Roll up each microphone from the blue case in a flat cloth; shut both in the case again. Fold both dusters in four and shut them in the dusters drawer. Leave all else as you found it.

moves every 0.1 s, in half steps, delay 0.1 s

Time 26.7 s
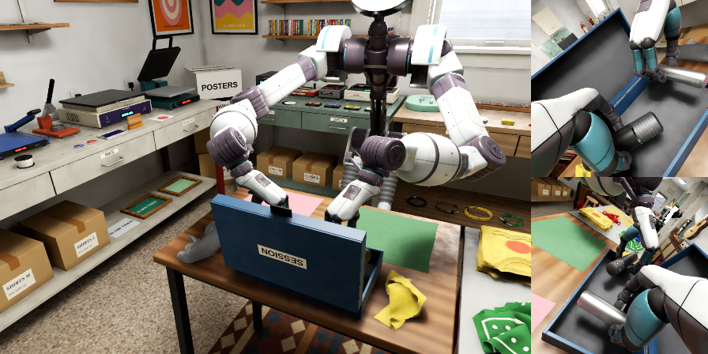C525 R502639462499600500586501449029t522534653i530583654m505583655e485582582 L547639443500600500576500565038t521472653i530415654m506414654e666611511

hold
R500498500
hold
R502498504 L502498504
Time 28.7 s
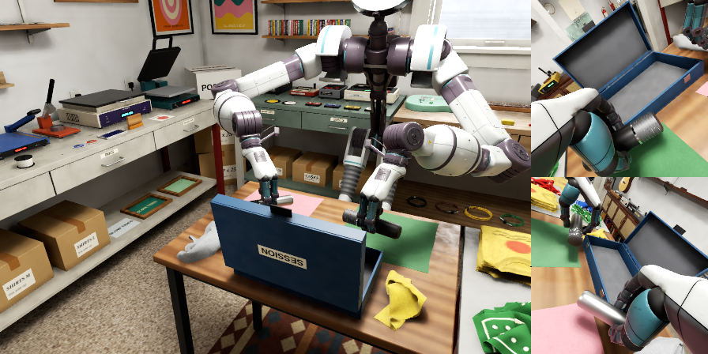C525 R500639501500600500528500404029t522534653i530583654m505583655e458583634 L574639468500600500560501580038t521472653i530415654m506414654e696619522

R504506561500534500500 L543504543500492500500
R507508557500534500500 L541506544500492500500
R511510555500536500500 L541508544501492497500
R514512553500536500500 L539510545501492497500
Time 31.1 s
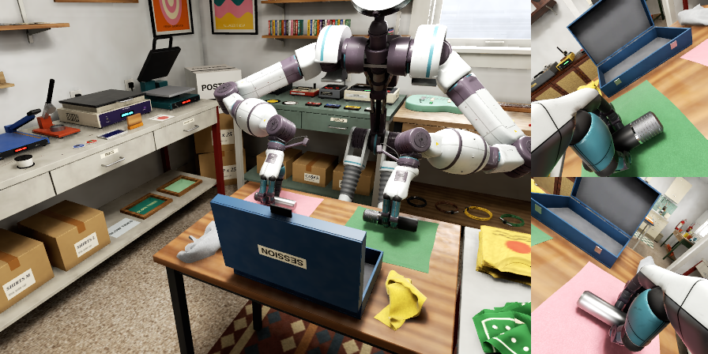C525 R506655535501600500455500411029t521533653i529583654m506583654e458592659 L597654493500600500546500589038t522472653i530415654m506414654e721623540

R500504500 L500504500
R500504500499500503500 L501506502
R501504502 L501506502
R501506502 L501504502
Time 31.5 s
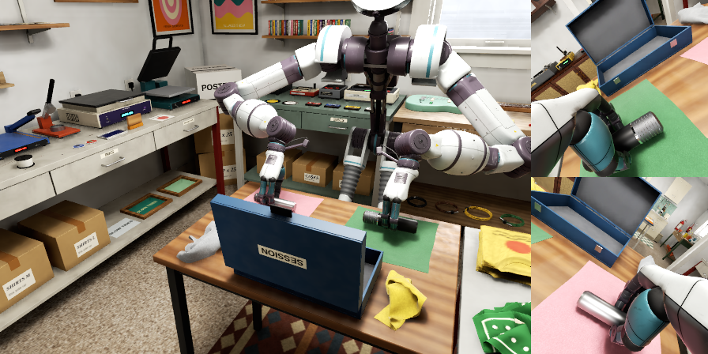C525 R506656535500600500455500411029t521533653i529583654m506583654e459592659 L597655493500600500546500589038t522472653i530415654m506414654e721624540

R500506500500502500500 L500504500
R500506500 L500504500
R500504500 L500506500503502501500
R500504500 L500504500
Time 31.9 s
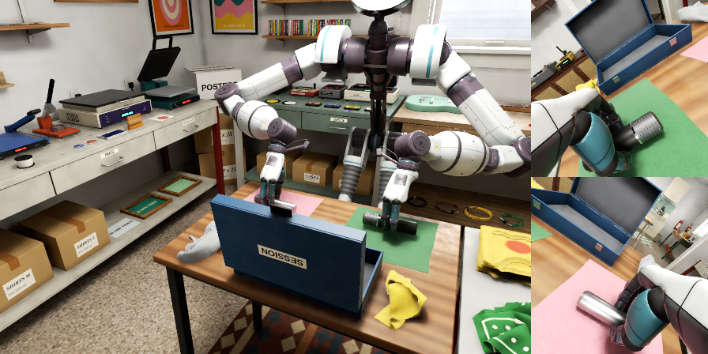C525 R506658535500600500454500411029t521533653i529583654m506583654e459593658 L597657493500600500546500589038t522472653i530415654m506414654e721624541

R500504500 L500504500500500500500
R501504502 L500504500
R501504502
L500500500
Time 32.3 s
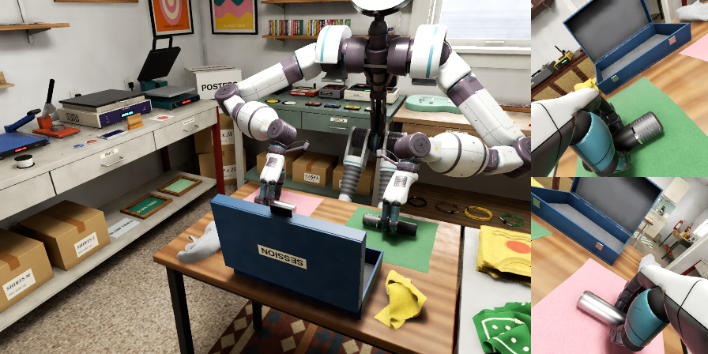C525 R506659535499600500454500411029t521533653i529583654m506583654e459594658 L597658493500600500546500589038t522472653i530415654m506414654e721624541

R500502500 L500500500
R500498500 L500498500
hold
hold
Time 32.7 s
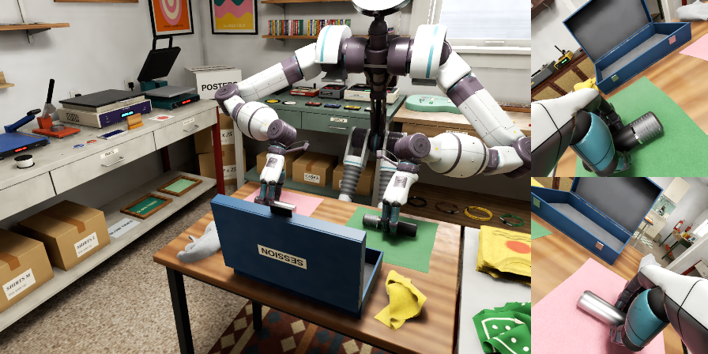C525 R506659535500600500454500411029t521533653i529583654m506583654e459594658 L597658493500600500546500589038t522472653i530415654m506414654e721624541

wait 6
L501500502
hold
L501502502
hold
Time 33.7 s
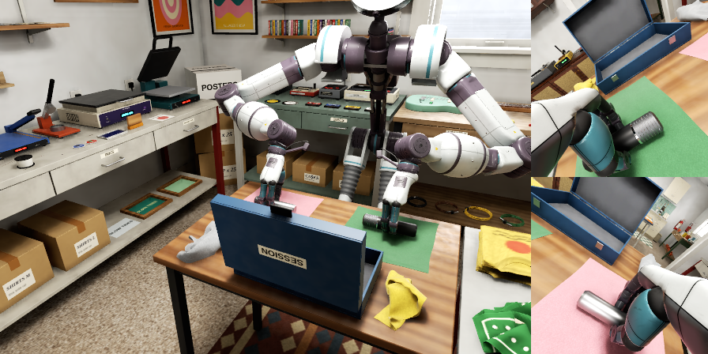C525 R506659535500600500454500411029t521533653i529583654m506583654e459594658 L597658493500600500546500589038t522472653i530415654m506414654e721624541

R500500500 L500502500
R500498500 L500498500
hold
hold
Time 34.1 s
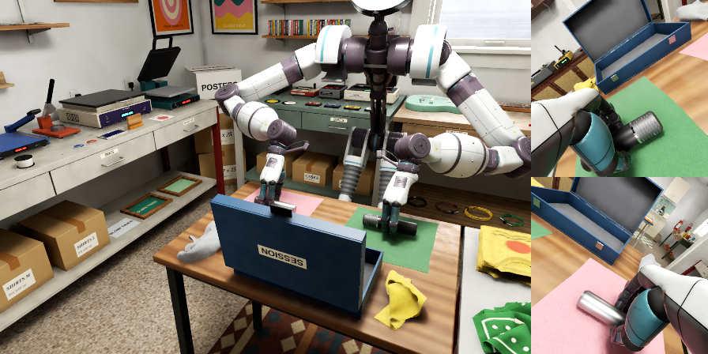C525 R506659535500600500454500411029t521533653i529583654m506583654e459594658 L597658493500600500546500589038t522472653i530415654m506414654e721624541

hold
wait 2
R500500500502500499500t501509498i500494498m500495498 L500500500t501488498i499507499m500504499
R500502500t500502500i500499500m500499500 Lt500498500i500501500m500501500
Rt500499500i500501500m500501500 Lt500501500i500499500m500499500
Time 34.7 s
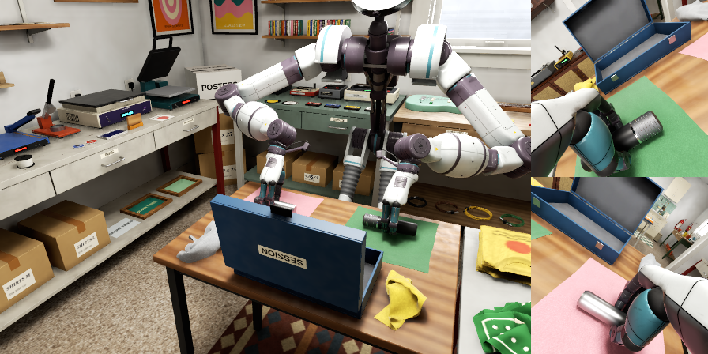C525 R506659535500600500454500411030t521533653i529583654m506583654e459594658 L597659493500600500546500589039t522473653i530414655m506414654e721624541

hold
Ri500501500m500501500 Lt500500499i500499500m500499500
Rt500499500i500501500m500501500 L500500500t500501500m500499500
Rt500496500i500504500m500505500 Lt500504500i500496500m500496500
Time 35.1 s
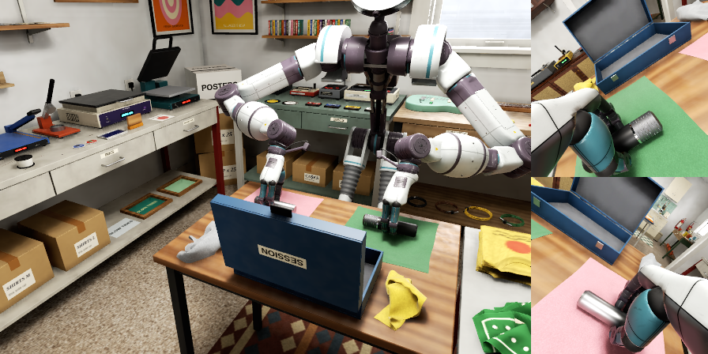C525 R506659535500600500454500411033t521531653i529585654m506585654e459594658 L597659493500600500546500589042t522475653i530413655m506412655e721624541

Rt500493500i500507500m500507500 Lt500507500i500492500m500493500
Lt500504500i500494500
Lt500501500
Ri501501500 Li500499500
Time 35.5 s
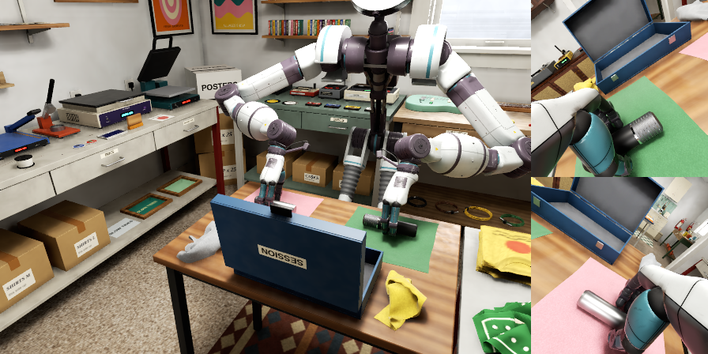C525 R506659535500600501454500411047t521524653i529591654m506591654e459594658 L597659493500600500546500589054t521480653i530406655m506405655e721624541

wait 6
R500490500m500501500 L502494499t500497500i500503500m500503500
R500478500 L502486499t500495500m500502500
R501458497 L500472500t500499500i500501500
R503444494 L500464500t500497500i500502500m500501500
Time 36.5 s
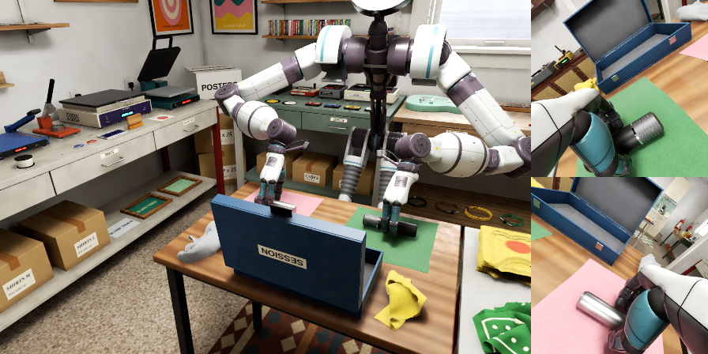C525 R506657535500600500454500411048t521524653i530592654m506592654e459593658 L597657493500600500546500589050t522477653i530407655m506407655e722624541

R512434480 L500454496t499500500i500501500
R524438467 L502452490t499500500
R542456451500498500500e506506434 L505456479t500501500i500499500
R556478442e515518420 L509466469
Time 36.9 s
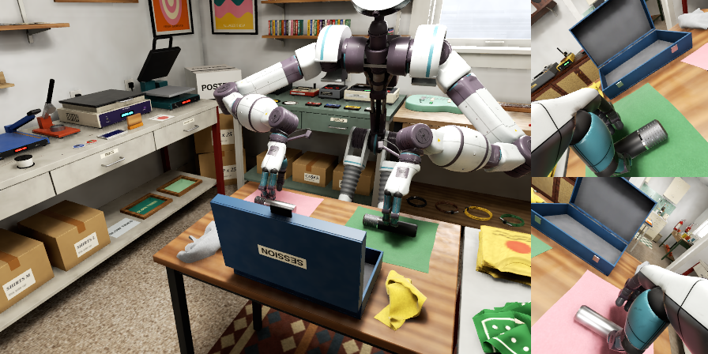C525 R508646531500600500454500411048t521524653i530592654m506593654e458592654 L597649493500600500546500589047t521476653i530409655m506408654e721622538

R564494437e524530411 L510482459
R566500437e532534409 L513490451
R568502436e536532409 L515498447
R568500436e539528410 L515498443
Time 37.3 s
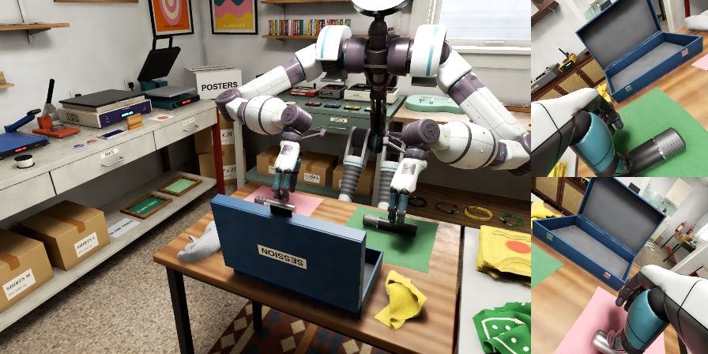C525 R520643520500600500455500411048t521524653i530592654m506593654e463596637 L599644485500600500546500589048t521477653i530408655m506408654e721619535

R568502436e541524414 L514502443
R568502436e544522414 L514502443
R568502436e547518417 L516502444
R568502436e548518419 L516504444
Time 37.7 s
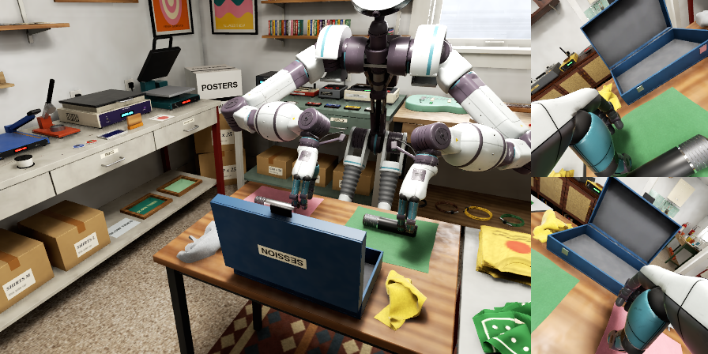C525 R533643507500600500455500411048t521524653i530592654m506593654e471601619 L602644474500600500546500589048t521477653i530408655m506408654e721616533

R566500437e550514422 L514502445
R566502437e553512423 L513506446
R566504437e555510429 L512512449
R563510438e555510433 L509522457
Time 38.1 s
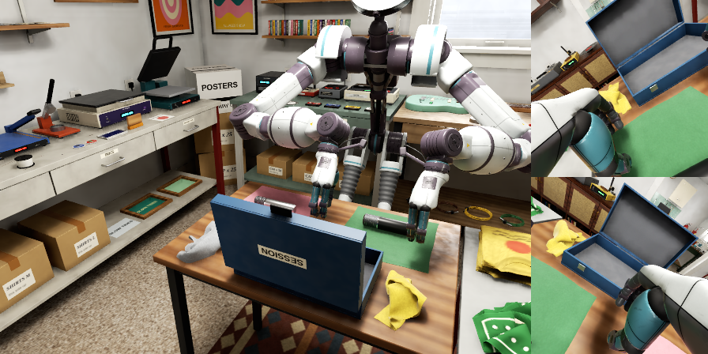C525 R547644494500600501455501411048t521524653i530592654m506593654e481604603 L605645463500600500546500589048t521477653i530408655m506408655e721614532

R554526443e551512447 L506534468
R541542449e546518458 L501542477
R526554464e534522478 L500544487
R514558479e522524495 L499542494
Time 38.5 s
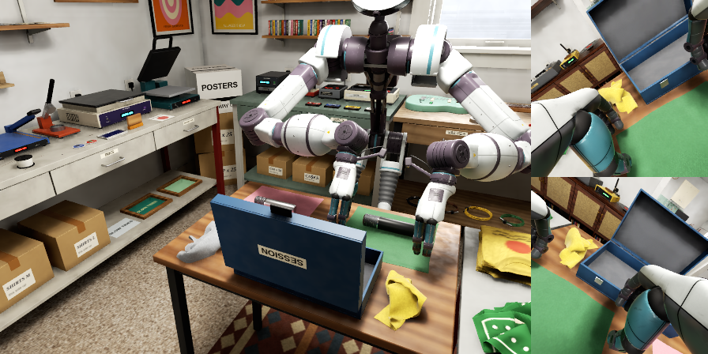C525 R558648482500600501455501411048t521524653i530592654m506593654e492606591 L606651455500600501546499589048t521477653i530408655m506408655e720615532

R504548491e512518505 L499532498
R501530497 L500518500
R499516503
R498510501 L500504500
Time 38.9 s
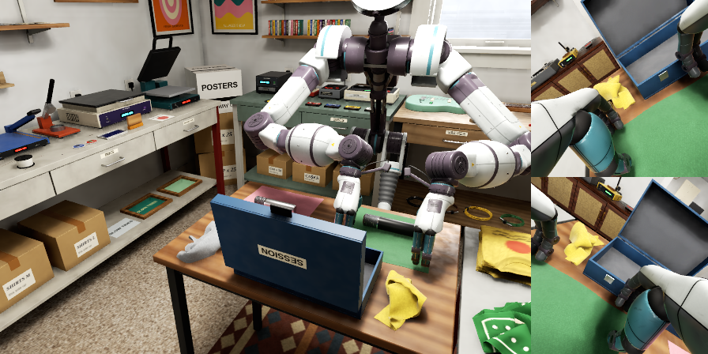C525 R560657479499600500455500411047t521524653i530592654m506591654e496610590 L606658455500600500546500589048t521477653i530408655m506408655e720617533

hold
hold
Rm500503500
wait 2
R498502501m499504501
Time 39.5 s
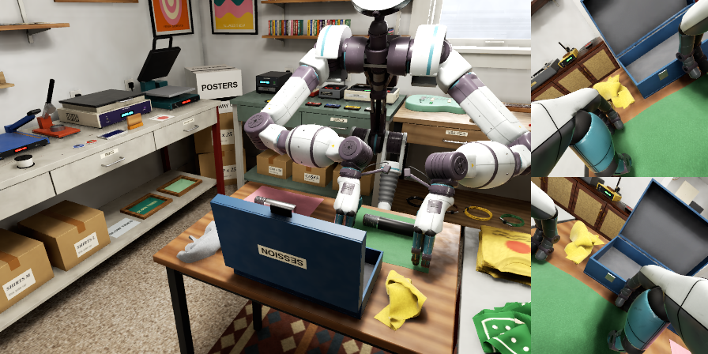C525 R560658480499600499454499411047t521524653i530592654m506591654e496611591 L606658455500600500546500589048t521477653i530408655m506408655e720617533

R499502503
R500502504
R501502506501502497500
R501500506m500501500
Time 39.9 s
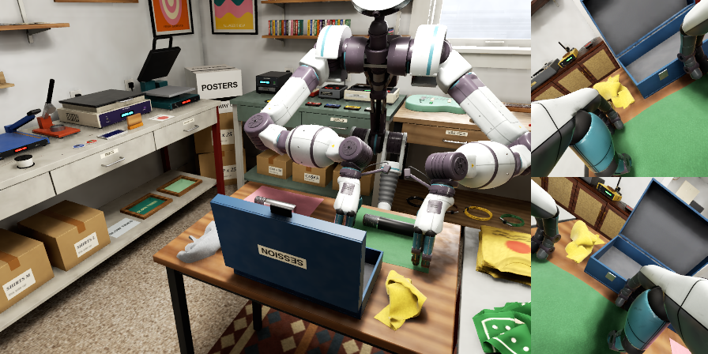C525 R560658480500600500455499411048t521524653i530592654m505594655e496611591 L606658455500600500546500589048t521477653i530408655m506408655e720617533

R502500504502500499500m501499500
R501500502
Rm500498499
hold
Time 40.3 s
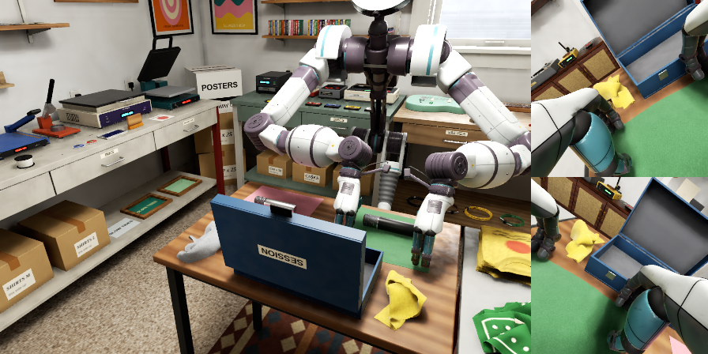C525 R561658481500600500454500411048t521524653i530592654m506594655e496611591 L606658455500600500546500589048t521477653i530408655m506408655e720617533

Rm500499500
hold
Rt500501500i500499500m500499500 Lt500498500i500502500m500502500
R500498500500496500500t501502500 L500498500500504500500t500497500m500501500
R501496502500492500500t501508499i500496499m500498499 L500496500500508500500t501492499i500505499m500503499
R501492502500484500500t500500501i500501500m500501500 L502494499500516500500t500499500i500501500m500501500
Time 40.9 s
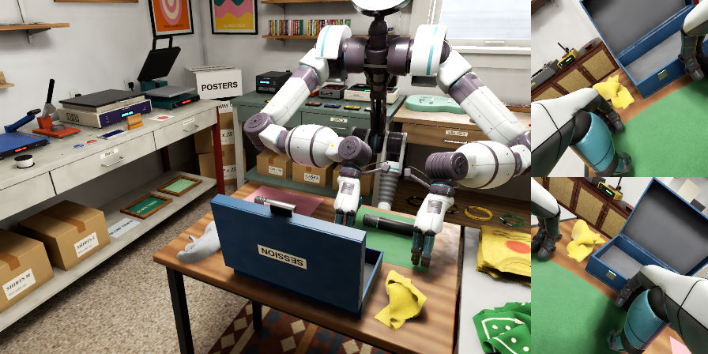C525 R561658481500600500456500410045t521525653i530591654m506592654e495611592 L606658455500600500547500588045t521474653i530409655m506409654e720617533

R501490502499476498500t500505500i500497500m500498500 L500492500500524500500
R501488502499468498500t500497501i500501501m500499501 L500488500501532502500m500499500
R501486502500464500500t500498500e469474514 L499486498501536502500
R501488502500462500500e468472512 L499488498501538502500
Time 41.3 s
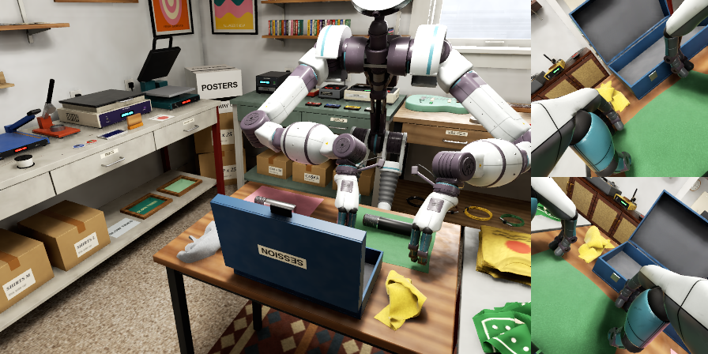C525 R561656481500600500472500404042t522528653i530590654m506590654e492609594 L606656455500600500562500578043t521474653i530410655m506410654e722614532

R502490499499462498500e471474513 L496492497501538502500
R499496498499462498500 L498496496501538502500
R498494496499460498500 L495496496501540502500
R498498496499460498500 L495500496502540499500
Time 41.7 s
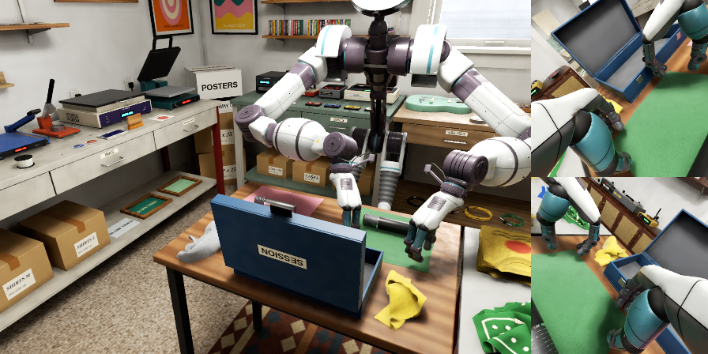C525 R561655481500600500498500400044t521526653i530590655m506590655e486604595 L606654454500600500581501559044t521474653i530410655m506410654e724609530

R497498495499462498500 L495500494502538499500
R497500495501462497500 L495500494501538502500
R497502495502462499500 L495500494501538502500
R497500495502462499500e488472495 L495500496501538502500
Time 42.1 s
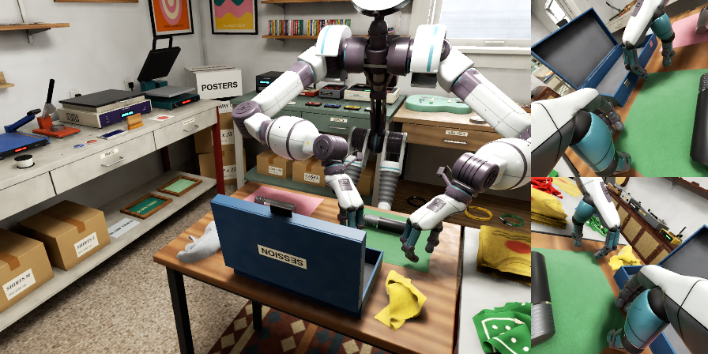C525 R561655481500600500525500403044t521526653i530590655m506590655e483600596 L605654453499600500594501535044t521474653i530410655m506410654e722607527

R497500495500462500500 L494500497502538499500
R496500493499462498500 L495500494502538499500
R497500490501462497500 L493502495502538499500
R495500487501462497500 L495500494500538500500
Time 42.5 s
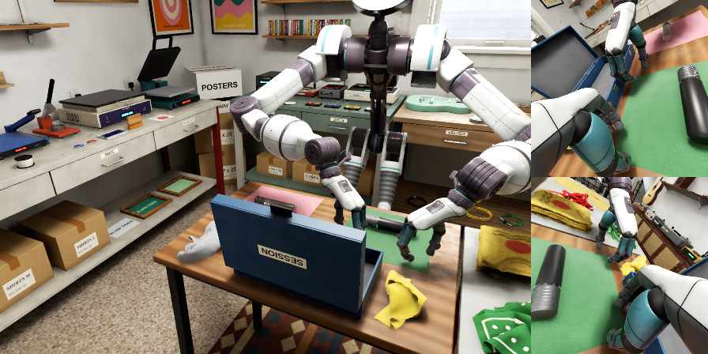C525 R560655479500600500550500413044t521526653i530590655m506590655e482595595 L603654452500600500600500509044t521474653i530410655m506410654e717606523

R495500487500462500500 L495500496500538500500
R494500485500462500500 L495500494502538499500
R495498482500462500500 L495500494502538499500e460492475
R495502482502462499500 L495502494502538499500e460490475
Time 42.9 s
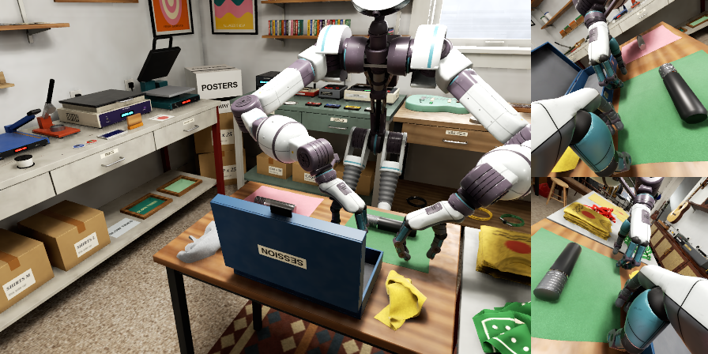C525 R559654476500600500571500430044t521526653i530590655m506590655e483593591 L602654451500600500598500482044t521474653i530410655m506410654e710607520

R494508483502464499500 L495508496502536499500
R495512487500468500500e522500473 L495512496502530499500
R494516489500474500500e520500478 L495514496500524500500
R497516495500484500500 L498516496500516500500
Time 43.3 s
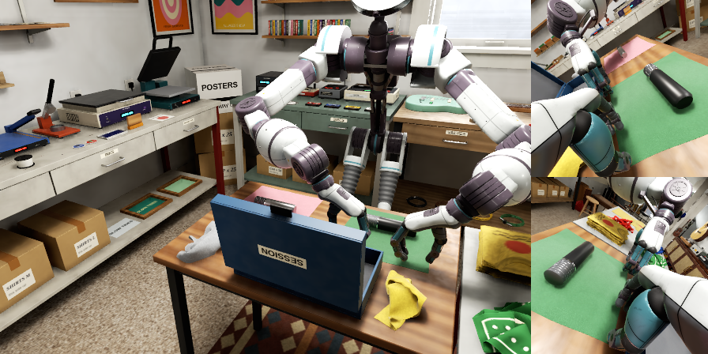C525 R558656473500600500586500449044t521526653i530590655m506590655e488593586 L601656450499600501592501460044t521474653i530410655m506410654e703605515

R498516496500492500500 L499514498500510500500
R500512500 L500512500
hold
hold
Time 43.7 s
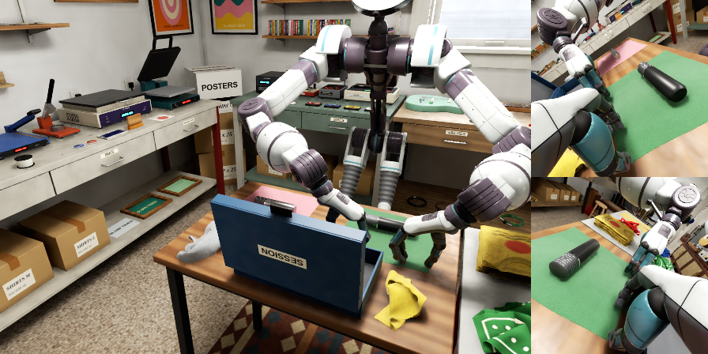C525 R558659473500600500589500454044t521526653i530590655m506590655e490594584 L601659450499600501589501454044t521474653i530410655m506410654e699606514

hold
hold
R500504500 L500502500499500498500
R502508499500498500500 L498508501
R502510499 L498510501
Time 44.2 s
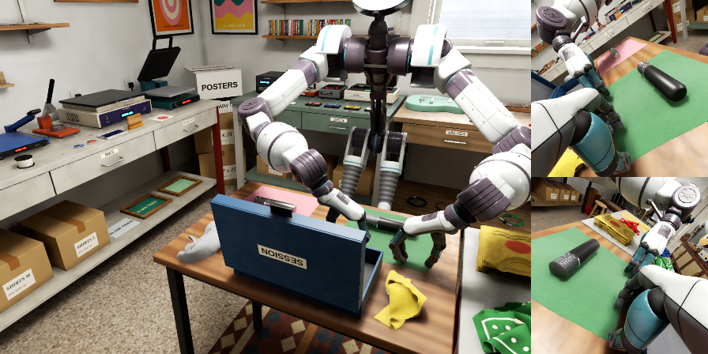C525 R558659473500600500589500454044t521526653i530590655m506590655e490594584 L601659450500600500589500454044t521474653i530410655m506410654e699606514

R502508499 L498510501
R500508500 L500506500
R500506500 L500506500
R500506500 L500508500i500499500
